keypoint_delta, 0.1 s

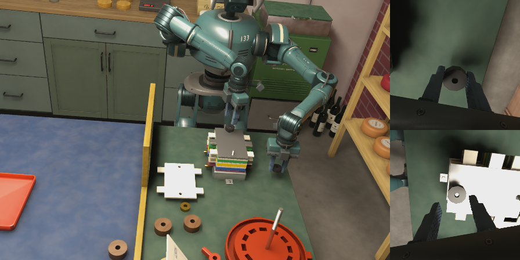R 227 820 1190, 0 100 -1, 36 -1 -93, 45. L 408 943 1065, 1 100 0, 100 -1 -5, 33. Base. Camera 989, 7 60 80, 99 -11 0

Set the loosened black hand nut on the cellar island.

R500499500 L500525500491500504509500496 B500500500
